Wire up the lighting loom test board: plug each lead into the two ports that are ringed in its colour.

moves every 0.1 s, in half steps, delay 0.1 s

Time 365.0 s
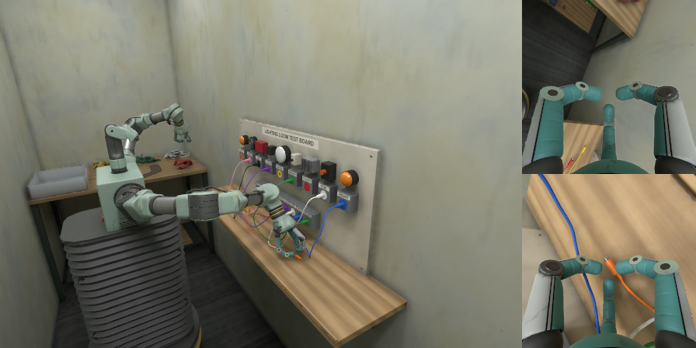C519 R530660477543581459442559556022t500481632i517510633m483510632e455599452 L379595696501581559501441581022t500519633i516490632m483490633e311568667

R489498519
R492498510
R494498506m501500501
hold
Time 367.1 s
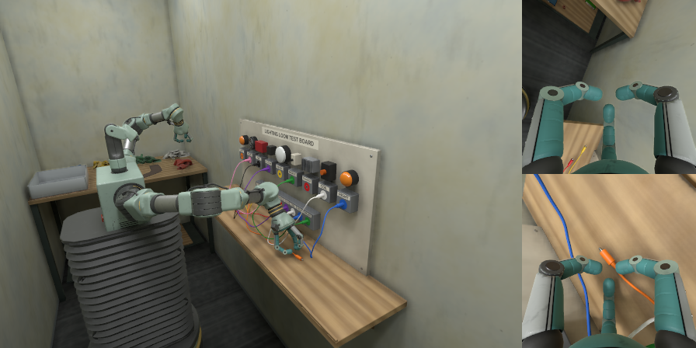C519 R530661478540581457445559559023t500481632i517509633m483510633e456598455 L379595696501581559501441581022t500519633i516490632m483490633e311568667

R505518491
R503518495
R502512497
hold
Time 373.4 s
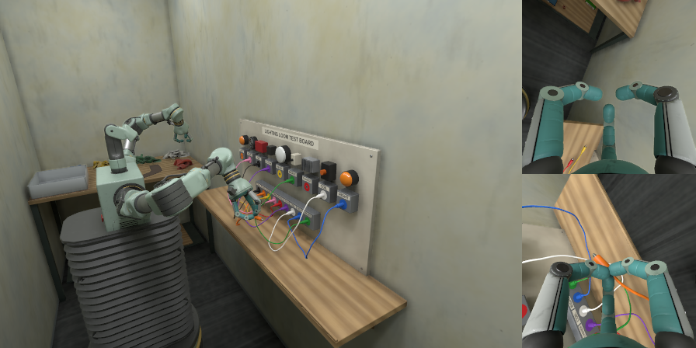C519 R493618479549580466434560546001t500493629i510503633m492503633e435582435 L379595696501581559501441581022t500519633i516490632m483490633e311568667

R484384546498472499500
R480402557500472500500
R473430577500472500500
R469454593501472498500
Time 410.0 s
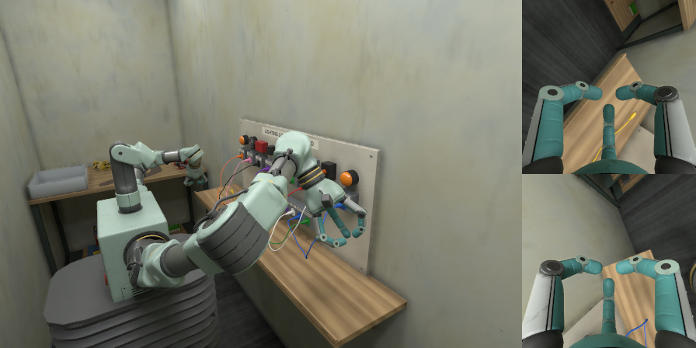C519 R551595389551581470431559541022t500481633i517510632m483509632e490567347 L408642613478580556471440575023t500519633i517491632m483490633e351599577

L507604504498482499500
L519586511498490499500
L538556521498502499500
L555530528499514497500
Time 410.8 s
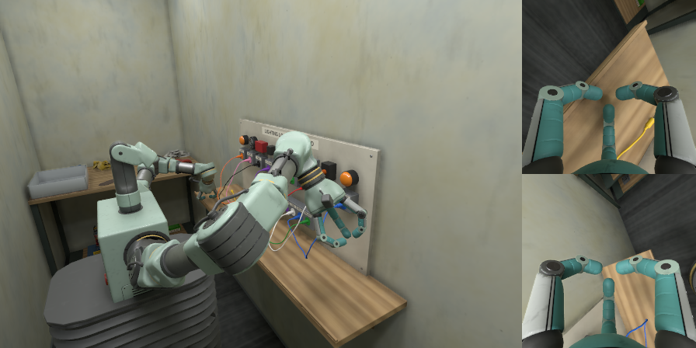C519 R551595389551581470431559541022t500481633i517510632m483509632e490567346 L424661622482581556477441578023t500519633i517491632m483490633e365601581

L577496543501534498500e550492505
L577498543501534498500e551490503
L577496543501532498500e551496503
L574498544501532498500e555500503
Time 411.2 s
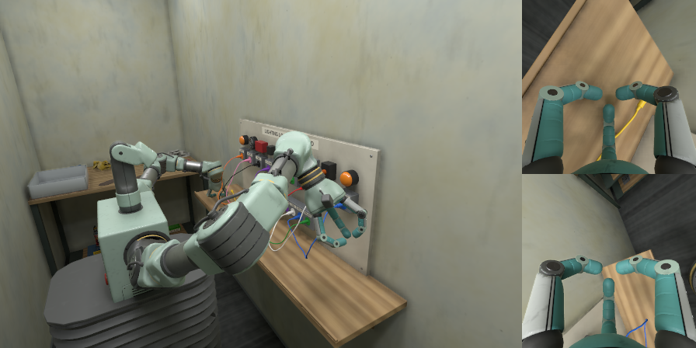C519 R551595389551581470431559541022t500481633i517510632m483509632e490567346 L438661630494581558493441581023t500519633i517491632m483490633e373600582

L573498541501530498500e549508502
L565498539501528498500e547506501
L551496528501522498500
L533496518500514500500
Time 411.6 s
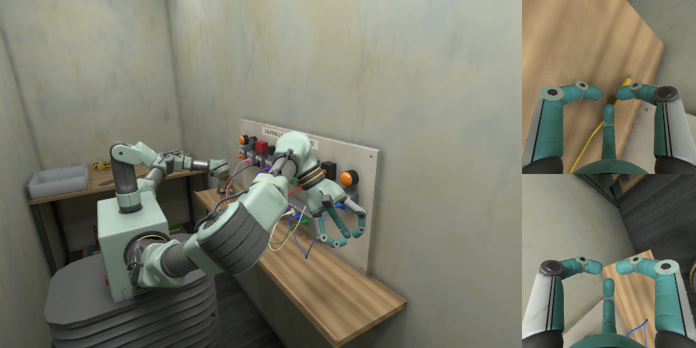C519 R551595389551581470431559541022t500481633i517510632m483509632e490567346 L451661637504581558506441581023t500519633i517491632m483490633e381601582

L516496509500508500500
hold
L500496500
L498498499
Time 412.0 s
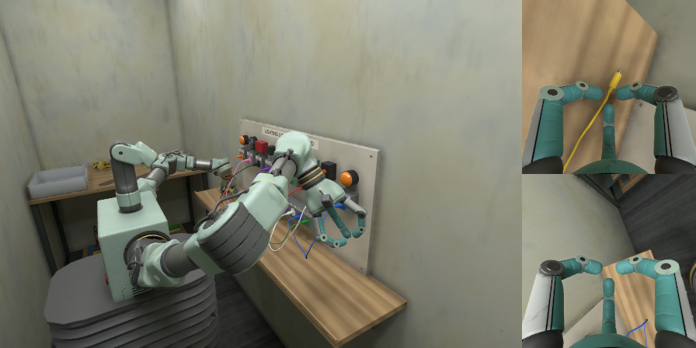C519 R551595389551581470431559541022t500481633i517510632m483509632e490567346 L453661638507581558509441581023t500519633i517491632m483490633e383601582

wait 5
L500496496
hold
hold
hold
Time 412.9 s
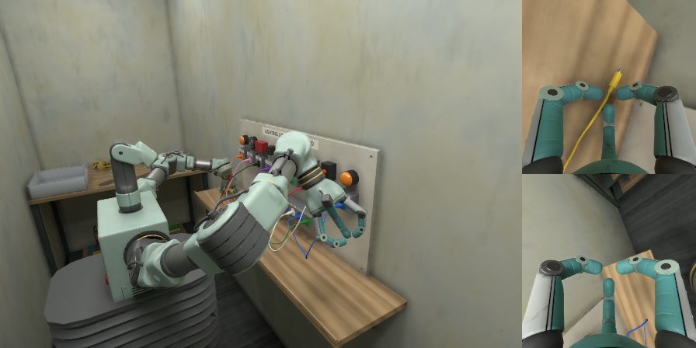C519 R551595389551581470431559541022t500481633i517510632m483509632e490567346 L453661638507581558509441581023t500519633i517491632m483490633e383601582

L501496503500496500500
L501496507500490500500
L502496513500480500500
L504498518500474500500
L504502518500474500500
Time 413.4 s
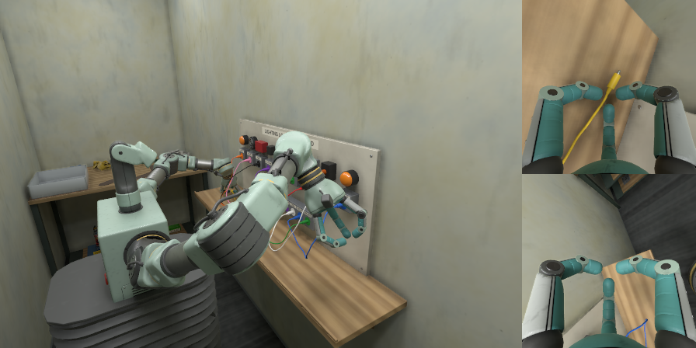C519 R551595389551581470431559541022t500481633i517510632m483509632e490567346 L454661640502581558503442581023t500519633i517491632m483490633e388601581

L503508515500480500500
L499516511
L499518506
L496516503
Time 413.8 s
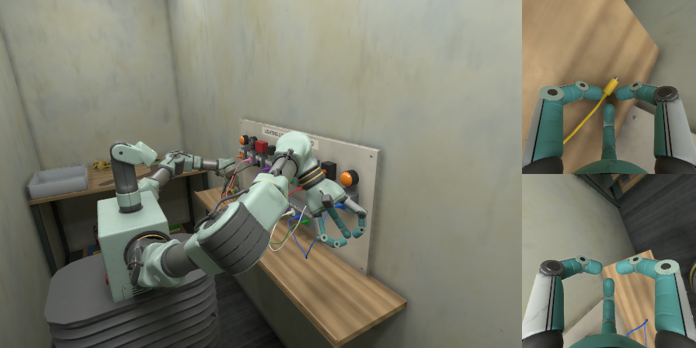C519 R551595389551581470431559541022t500481633i517510632m483509632e489567346 L454663643496581558494442581023t500519633i517491632m483490633e393602581

L497510501
L497506501
hold
Li499499501
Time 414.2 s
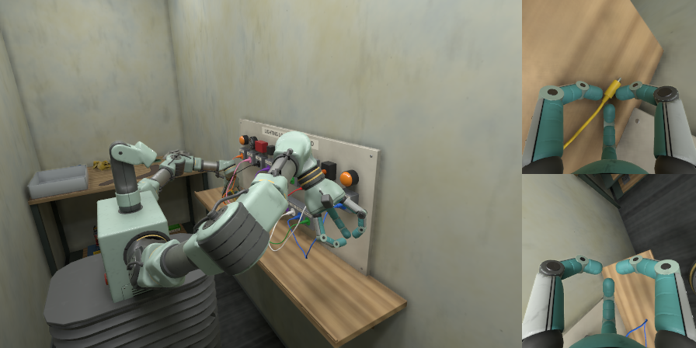C519 R551595389551581470431559542022t500481633i517510632m483509632e490567346 L454665643496581558494442581022t500519633i517491632m483491633e393603581

Lm500499500
Li499498501
Lt500495500i496501500m504501500
Li495501500m504502500
L495506504t500495500i495501500
Lt500496500i495501500m504502500
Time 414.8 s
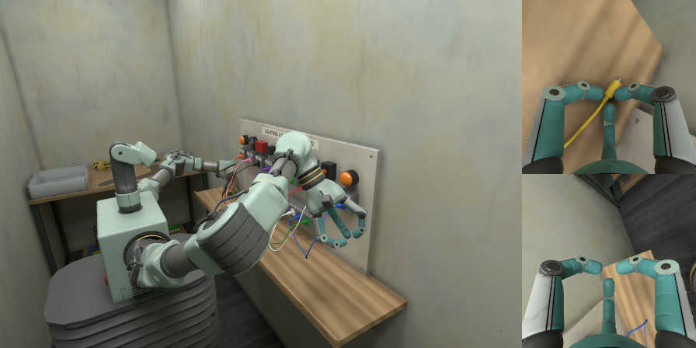C519 R551595389551581470431559542022t500481633i517510632m483509632e490567346 L454665643496581558494442581015t500515633i514493633m486493632e393603581

L495504504t500501500i495501500m504501501
L495506504t500501500i500499500m504502500
Lm504502500
L496506503t500499499i498500499m501500499
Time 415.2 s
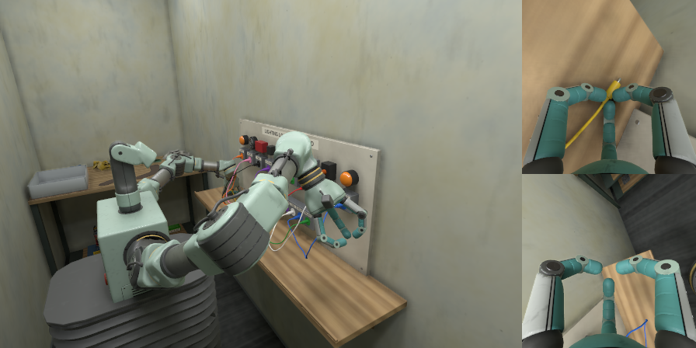C519 R551595389551581470431559542022t500481633i517510632m483509632e490567346 L454665644496581558494442581010t500515632i511494632m490495633e393603581

Lt500496498i495502497m503501497
L496508500
Li495502498
L497504501t500499500m504501498
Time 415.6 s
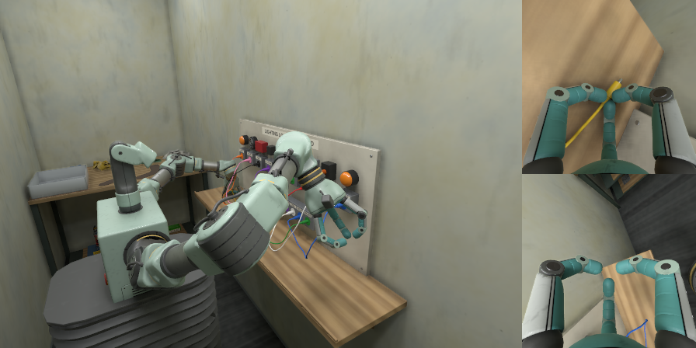C519 R551595389551581470431559542022t500481633i517510632m483509632e490567346 L454665644496581558494442581008t500513631i511495631m490495632e393603581

L496498503
L496482503
L497464501
L497450498t500499500i495502498m505501497
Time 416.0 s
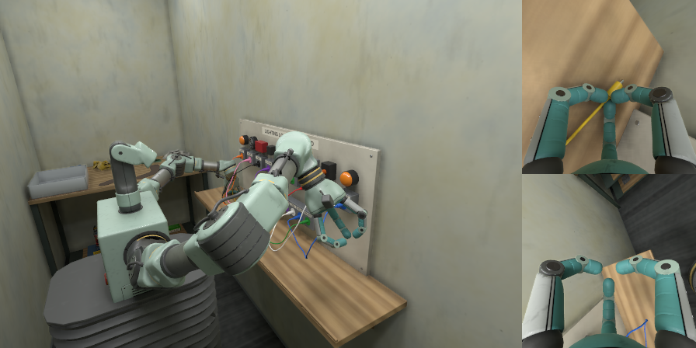C519 R551595389550581470431559541022t500481633i517510632m483509632e490567346 L454664644496581558494442581006t500512631i510495632m491496632e393602581

L497448496t500497499i494503496m506502496
L497464496t500496499i493503496m506503496
L498480499t500496498i492503495m507503495
Lt500496498i492504494m508504494
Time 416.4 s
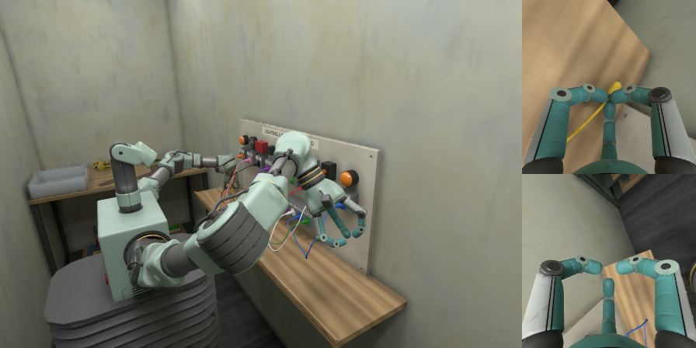C519 R551595389551581470431559541022t500481633i517510632m483509632e489567346 L454657644496581558494442581003t500509630i509496632m491496632e392599581

Lt500497499i491504494m510504494
Lt500497499i490504493m510504493
Lt500497499i489504493m511504493
Lt500496498
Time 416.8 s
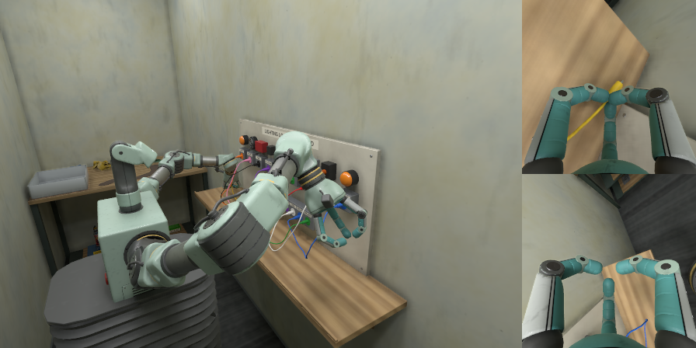C519 R551595389551581470431559541022t500481633i517510632m483509632e489567346 L454656644496581558494442581002t500508629i509497632m491497632e392599581

hold
Li488504492m512505492
L497498496500498500500
L490496492500496500500
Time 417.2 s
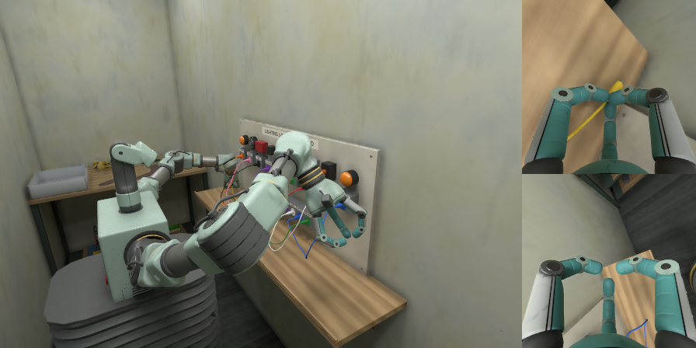C519 R551595389551581470431559541022t500481633i517510632m483509632e489567346 L454656644496581558494442581001t500508629i509497632m491497632e392599581

L481496485500494500500
L463494475500488500500
L447496464500484500500
L432496453502478501500
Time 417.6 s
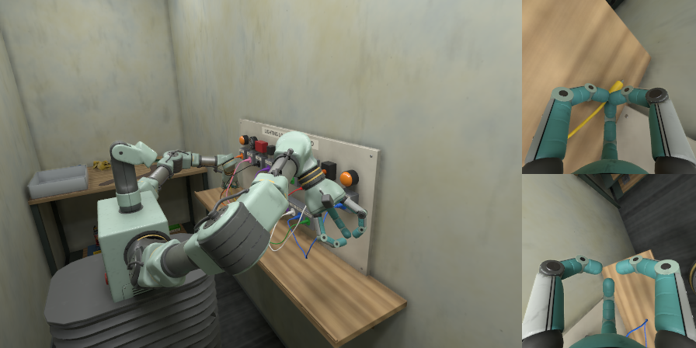C519 R551595389551581470431559541022t500481633i517510632m483509632e489567346 L450656641493581558490441580001t500508630i509497633m491497633e387598581

L421494445502474501500
L417494440502472501500
L414494441500472500500e442492497
L414494441499472502500e447492496
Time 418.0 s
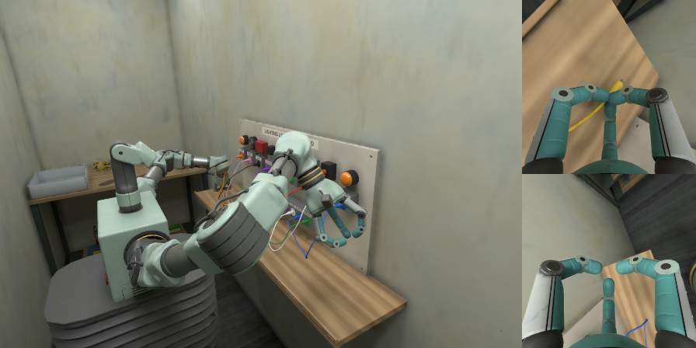C519 R551595389551581470431559541022t500481633i517510632m483509632e489567346 L438656633485580558480441578001t500508630i509497633m491497633e379597581

L416492442499472502500e444492494
L422484443499476502500
L433470447502484501500
L453446453502496501500
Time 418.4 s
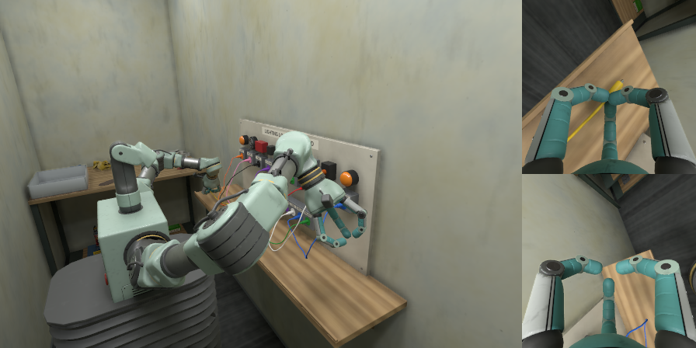C519 R551595389550581470431559542022t500481633i517510632m483509632e489567346 L421654622475580554467440573001t500508630i509497633m491497633e365596580

L472422459502510501500
L493394467501522503500
L507378472501532503500
L514366476502536501500
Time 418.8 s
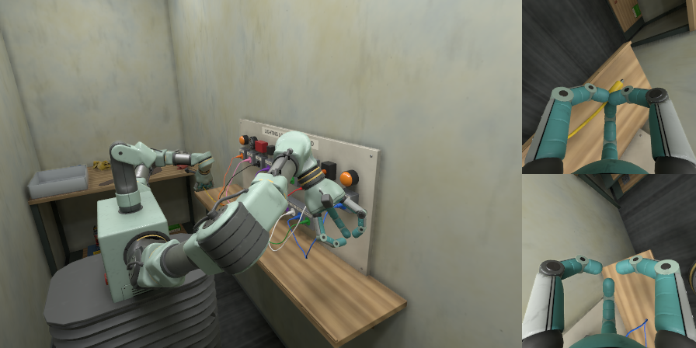C519 R551595389551581470431559541022t500481633i517510632m483509632e490567346 L417640615479580557472439575001t500508629i509497633m491497633e359591577

L515366477502538501500
L517364477503538502500e491460483
L520368477503540502500e499464486
L525378471503540499500
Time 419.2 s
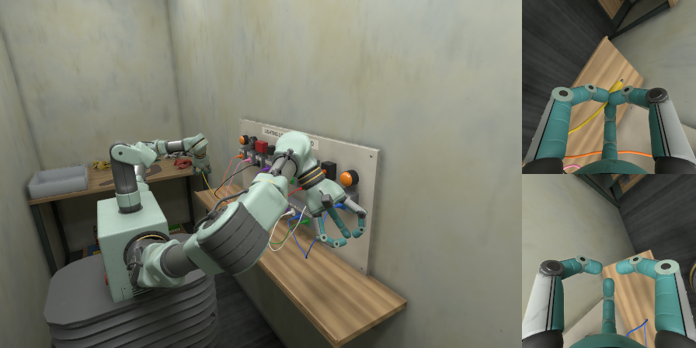C519 R551595389551581470431559541022t500481633i517510632m483509632e490567347 L421616611492579561490438578001t500508629i509497633m491497633e356584574

L534394459503540499500
L549420445503538499500
L563446432504538500500
L577472419503538499500
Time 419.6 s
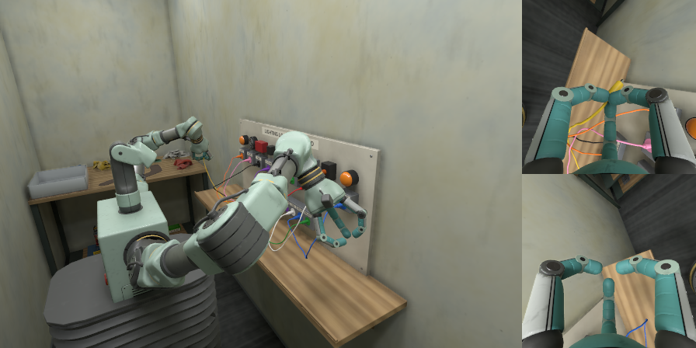C519 R551595389551581470431559541022t500481633i517510632m483509632e490567347 L427600605506578562507437578001t500508629i509497633m491497633e357578572

L585488410503540499500
L590496404503540499500
L590498404503540499500
L591498402501538498500
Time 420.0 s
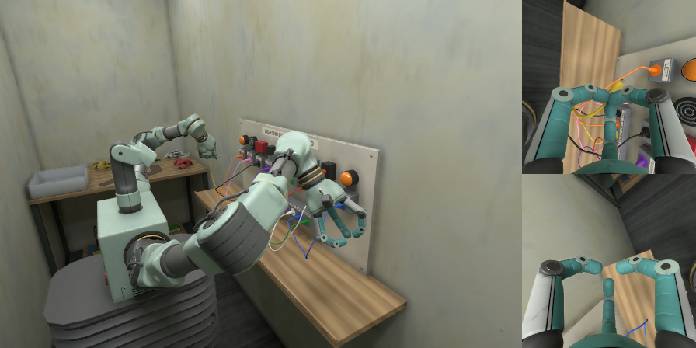C519 R551595389551581470431559541022t500481633i517510632m483509632e490567347 L444597588522576561527435571001t500508629i509497633m491497633e368572571

L592498405501538498500e565474490
L592498405502540497500e569474488
L592498405502540497500
L590500404502540497500
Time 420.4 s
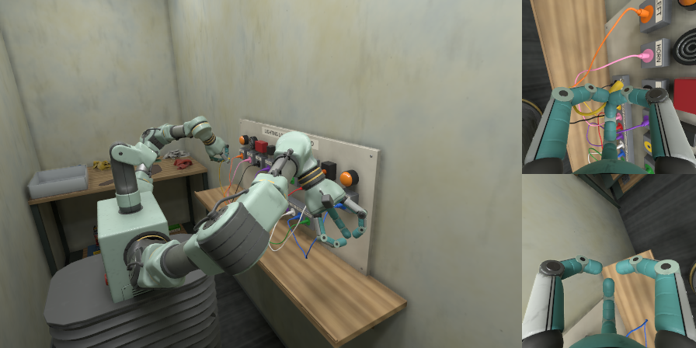C519 R551595389550581470431559541022t500481633i517510632m483509632e490567347 L461597571537575555543434562001t500508629i509497633m491497633e380567569

L589502405501538498500
L587506409501538498500
L585512412499538497500
L583520416499538497500
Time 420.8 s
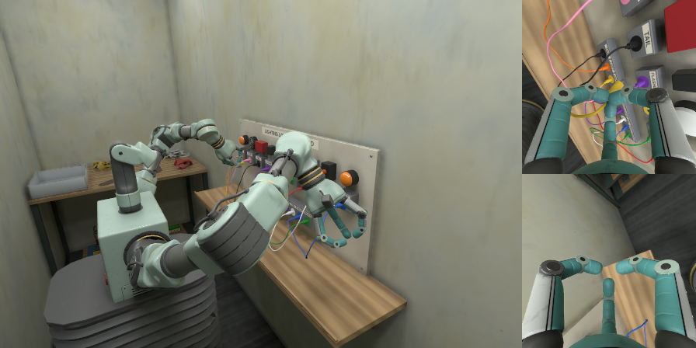C519 R551595389551581470431559541022t500481633i517510632m483509632e490567346 L478598554549574545556433550001t500508629i509497633m491497633e394566567

L583524420500536496500
L583524434502530497500
L582522452502524497500
L575518476501516498500
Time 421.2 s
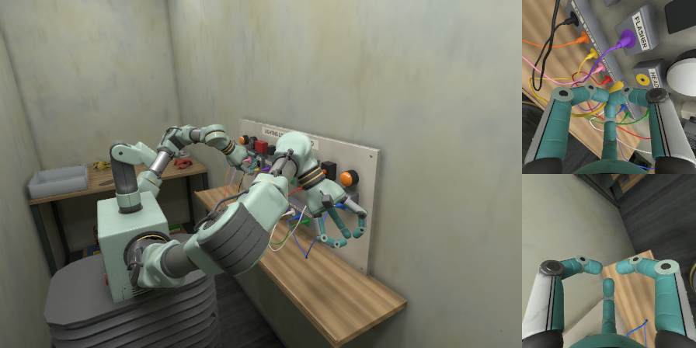C519 R551595389550581470431559541022t500481633i517510632m483509632e490567346 L494602540558573535564432537001t500508629i509497633m491497633e408568564

L565514495498512499500
L546506507
L528502511
L511498509501500498500
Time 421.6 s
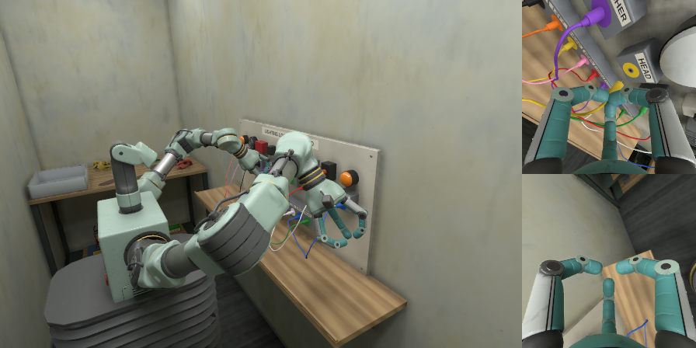C519 R551595389550581470431559542022t500481633i517510632m483509632e489567346 L505605538561574530566432533001t500508629i509497633m491497633e414571563

L504498505
hold
hold
hold
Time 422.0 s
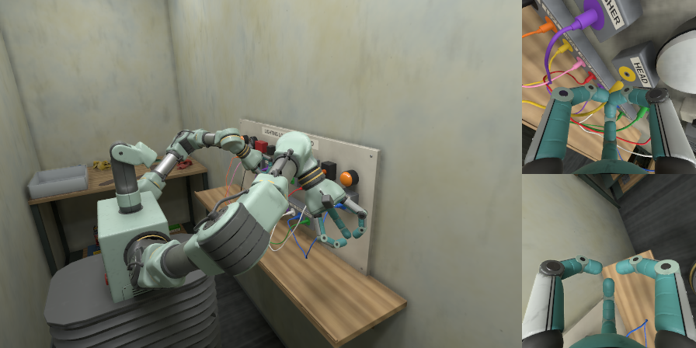C519 R551595389550581470431559542022t500481633i517510632m483509632e489567346 L507605539561573531565432532001t500508629i509497633m491497633e415571563

hold
hold
L496498503
L495498504
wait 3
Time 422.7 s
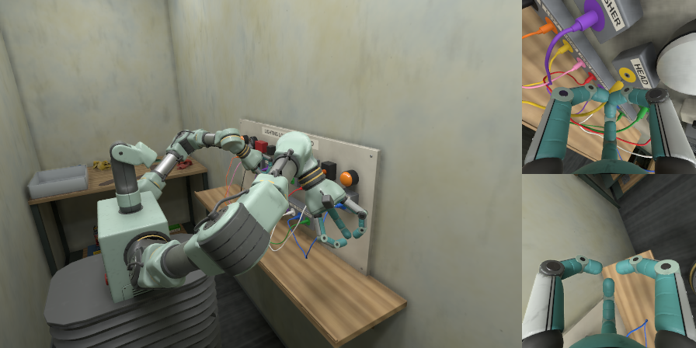C519 R551595389550581470431559542022t500481633i517510632m483509632e489567346 L507605540561573531565432533001t500508629i509497633m491497633e414571563

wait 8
L509496505499500502500
L517496510498500503500
L521500507
L515506502
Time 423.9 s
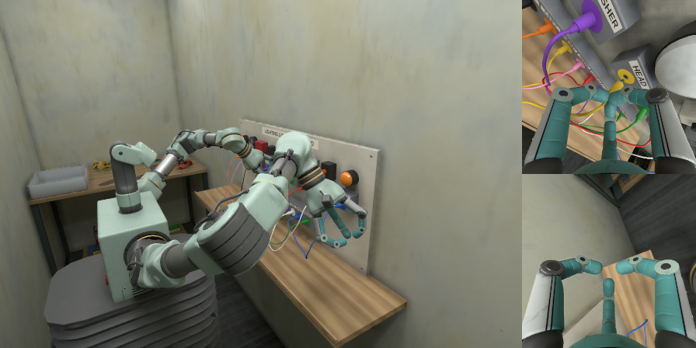C519 R551595389551581470431559542022t500481633i517510632m483509632e489567346 L509605540560574530566433533001t500508629i509497633m491497633e416572562

L511508497
L506508497
L504504500
L503500502
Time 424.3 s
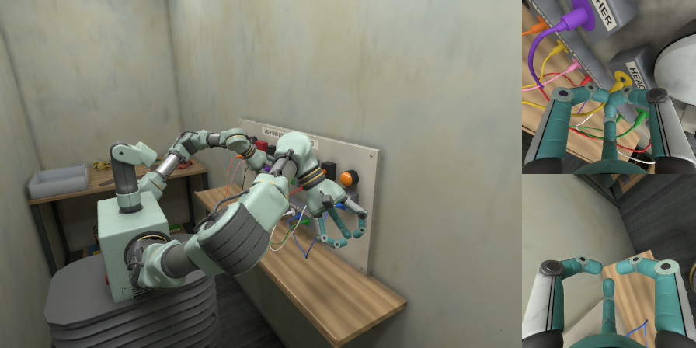C519 R551595389550581470431559542022t500481633i517510632m483509632e489567346 L511607540560574530567433533001t500507629i509497633m491497633e418572562

L505496507
L504494509t500496498i488505491
L504494509
hold
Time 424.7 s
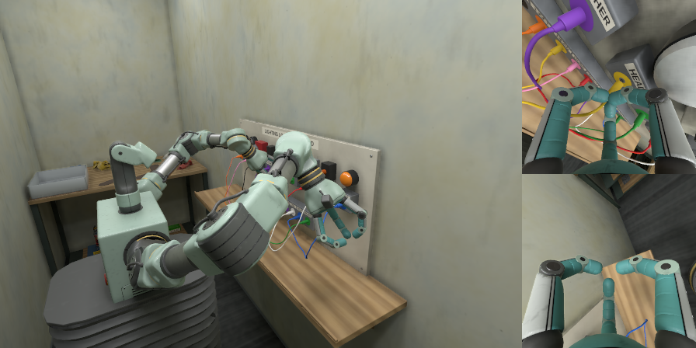C519 R551595389551581470431559542022t500481633i517510632m483509632e490567346 L512607541560574530567433533001t500507629i509497633m491497633e419573562

Lm512505491
hold
hold
L506498506503500495500
L511496509506500490500
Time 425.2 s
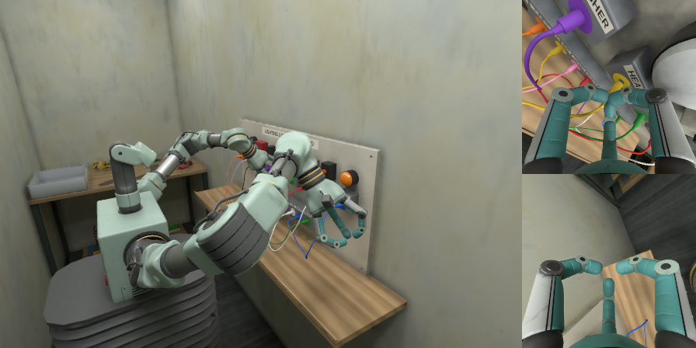C519 R551595389551581470431559542022t500481633i517510632m483509632e490567346 L512606541560574530567433533001t500507629i509496633m491497633e419573562

L518496512506500490500
L522494514503500490500
L518496512
L515496511503500495500
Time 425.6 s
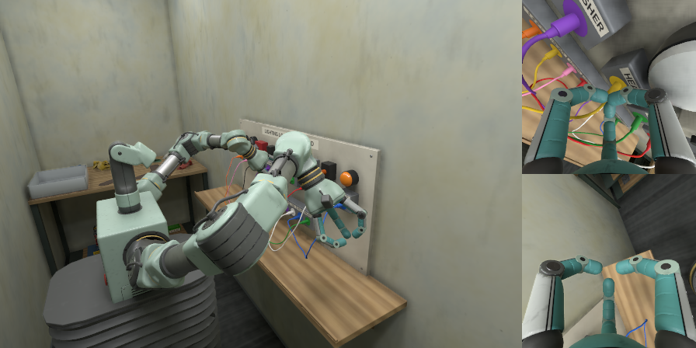C519 R550595389551581470431559542022t500481633i517510632m483509632e490567347 L514606542563571532563429532001t500506629i509494632m491495633e419574562

L504500505
L494502499t500498499m513508491
L492502498
hold
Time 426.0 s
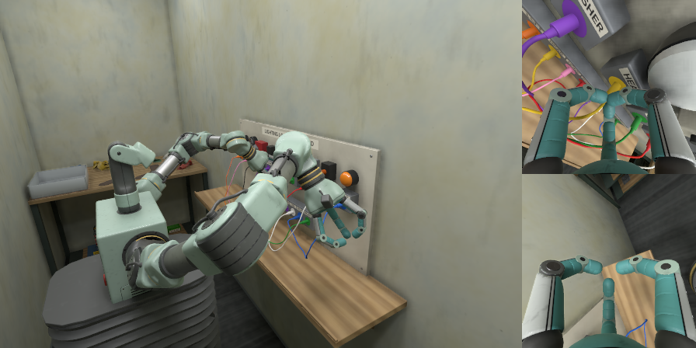C519 R551595389550581470431559542022t500481633i517510632m483509632e490567347 L513606542564570533562428531001t500506629i509495632m491496633e418574563

hold
hold
hold
hold
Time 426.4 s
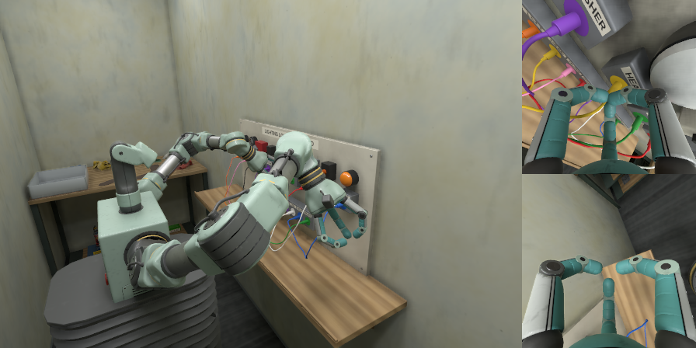C519 R551595389550581470431559542022t500481633i517510632m483509632e490567346 L513607542564569533562428531001t500507630i509496633m491497633e418574563

Lt500504502i496501497m505501496
Lt500518508i511492504m489492504
Lt500526508i523486506m477485506
Lt500530509i525484507m474484507
L497498501t500518504i517490504m482489504
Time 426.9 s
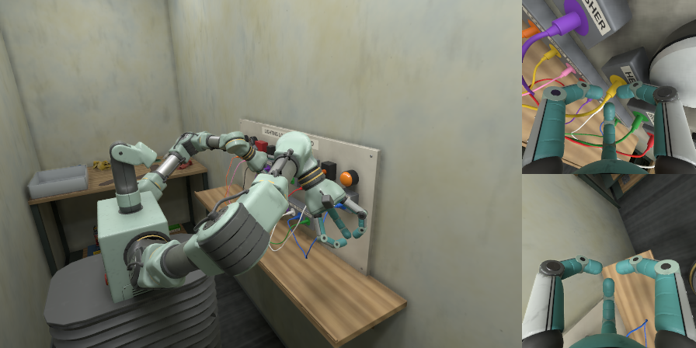C519 R551595389551581470431559542022t500481633i517510632m483509632e489567346 L513607541564570533562428531040t500525636i526485638m474485639e418574563

Lt500516503m492495501
Lt500512501m498499500
Lt500512500
Lt500511499
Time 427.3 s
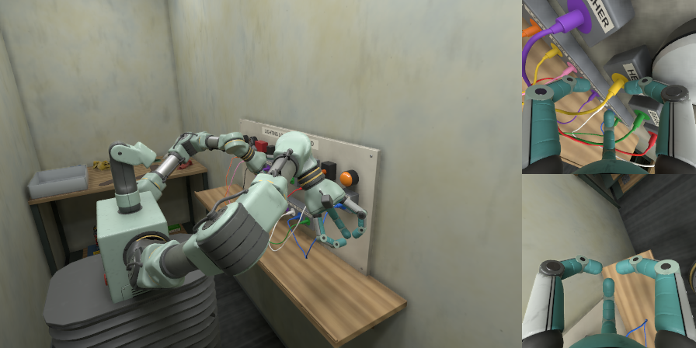C519 R551595389551581470431559542022t500481633i517510632m483509632e490567347 L512607541564569533562428530057t500534637i533481640m467481640e418574563

Lt500509498
L501490503
L499488502
L494484499
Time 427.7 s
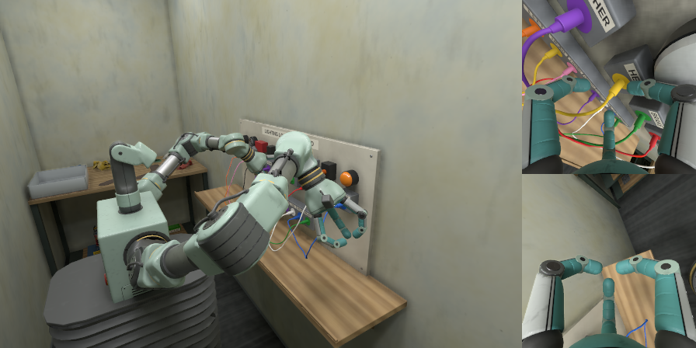C519 R551595389551581470431559542022t500481633i517510632m483509632e490567346 L512607541565569533562427530059t500537635i533481640m467481640e418574563

L487482495t500506501
L476474489t500505502
L467466486497498501500t500503502e482472492
L457458483496494503500t500499503e480464487
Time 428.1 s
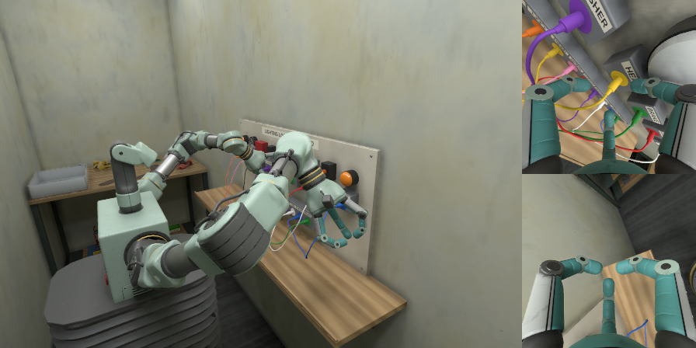C519 R551595389550581470431559541022t500481633i517510632m483509632e490567346 L510604540565569533562428530063t500542636i533481640m467481640e417572563

L451450484498490503500t500497503
L448450487497482505500t500496503
L446454490496474507500
L443462496493468508500
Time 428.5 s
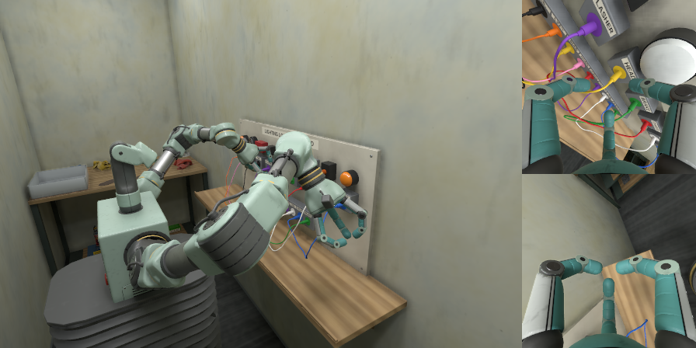C519 R551595389550581470431559542022t500481633i517510632m483509632e489567346 L501595537559571537560430538060t500538640i533481640m467481640e411563559

L439470498492464510500
L436478501492462510500
L433484502492460510500
L432488503491462509500
